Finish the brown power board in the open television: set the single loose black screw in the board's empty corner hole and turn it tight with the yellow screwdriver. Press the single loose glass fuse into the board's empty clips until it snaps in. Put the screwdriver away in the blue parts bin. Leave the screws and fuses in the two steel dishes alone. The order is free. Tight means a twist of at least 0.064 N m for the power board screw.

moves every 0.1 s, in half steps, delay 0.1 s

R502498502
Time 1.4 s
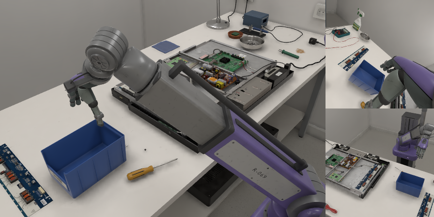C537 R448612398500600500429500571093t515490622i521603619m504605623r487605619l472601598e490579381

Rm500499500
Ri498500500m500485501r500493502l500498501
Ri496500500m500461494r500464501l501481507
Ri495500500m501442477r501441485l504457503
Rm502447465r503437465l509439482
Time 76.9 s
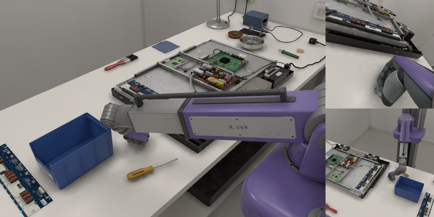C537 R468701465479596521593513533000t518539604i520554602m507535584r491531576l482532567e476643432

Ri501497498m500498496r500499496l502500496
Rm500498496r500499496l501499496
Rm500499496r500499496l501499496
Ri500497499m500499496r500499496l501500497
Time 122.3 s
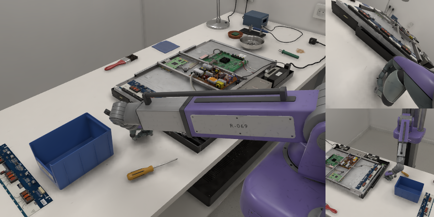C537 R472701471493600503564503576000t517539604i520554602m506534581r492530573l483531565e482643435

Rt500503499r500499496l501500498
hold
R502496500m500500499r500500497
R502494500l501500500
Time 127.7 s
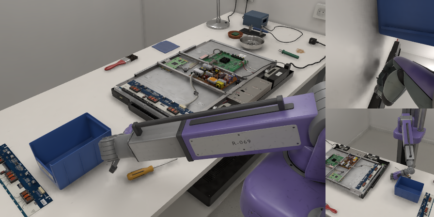C537 R478697459577553536453508588000t518540603i519554603m507533578r492530570l483531563e477654412

R500498500506500499500
R500500500509500496500
R502502500511500496500
R502504500510500498500
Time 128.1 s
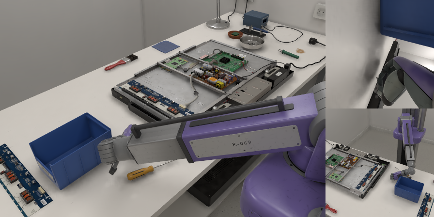C537 R478697459578549539454504588000t518540603i519554603m507533578r492530570l483531563e476657410

R502504500506500499500
R502502500
hold
hold
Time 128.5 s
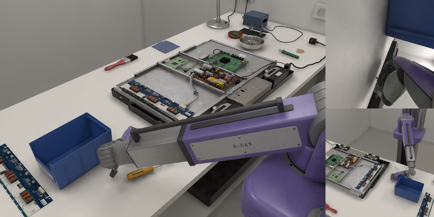C537 R478698459578548540454502589000t518540603i519554603m507533578r492530570l483531563e475659409

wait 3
R502500502
hold
R502500500
R502500500
R502502500
hold
hold
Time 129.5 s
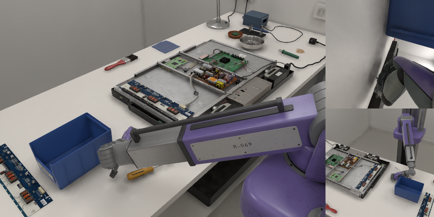C537 R478698459578548540454502589000t518540603i519554603m507533578r492530570l483531563e475660409

R502500502
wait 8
R502500500
hold
hold
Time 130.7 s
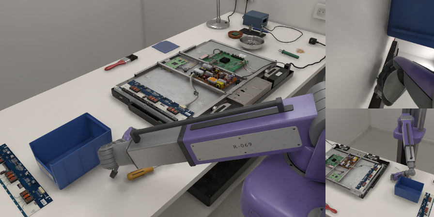C537 R478698459578548540454502589000t517540603i519554603m507533578r492530570l483531563e476660409

hold
hold
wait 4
Rt500501499l500500501
Rt501500500i500499500r500501500l501500500
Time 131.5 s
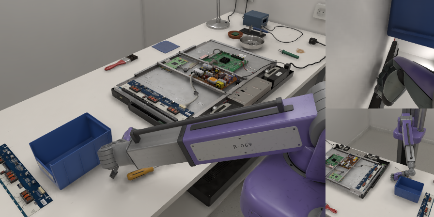C537 R478698459578548540454502589000t517540604i519554603m507533578r492530570l482530563e476660409

Rt500499500i500501500r500500501l501500500
Rt500499500r500499500l501500500
Rt500499500i500502501r500499500
Rt500498500i500502501r500500499
